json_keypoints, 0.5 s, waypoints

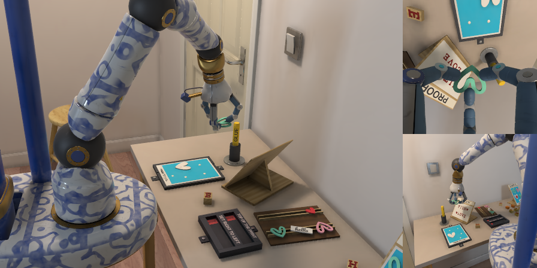R 443 286 188, 19 9 -98, 44 88 17, 32, tips 0 -24 132, 21 12 132, -21 11 133. Camera 160 -940 770, 16 88 -44, 99 -17 3
{"arm": {"points": [419.9, 274.7, 304.9, 431.5, 262.9, 183.2, 454.3, 308.7, 192.1], "thumb": [0.0, -23.9, 132.2], "index": [21.0, 12.0, 132.5], "middle": [-21.1, 11.4, 132.9]}}

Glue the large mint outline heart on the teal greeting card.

{"arm": {"points": [396.5, 350.0, 226.0, 397.2, 332.4, 105.8, 396.7, 369.6, 106.2], "thumb": [0.0, -22.0, 131.3], "index": [17.2, 10.7, 130.6], "middle": [-17.2, 10.5, 130.6]}}
